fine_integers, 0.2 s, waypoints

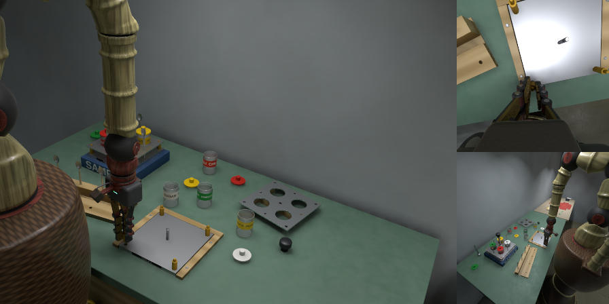R 325 -43 51, 0 0 -100, 0 -100 0, 11. Base. Camera -297 -838 896, 69 52 -50, 64 -77 8
32483,-4278,5060,31411,15,54,1059,0,0,0

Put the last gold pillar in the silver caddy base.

32458,-4244,4414,31405,15,74,0,5,7,2
